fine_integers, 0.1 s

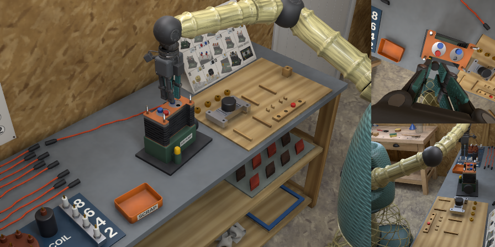R 771 88 290, 0 -1 -100, -18 -98 1, 18. Camera 92 1217 1197, 38 -69 -62, -88 -48 -1
77100,8772,28954,31215,-2762,-28,1794

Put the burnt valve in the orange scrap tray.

76789,14350,27104,31247,-2779,50,43
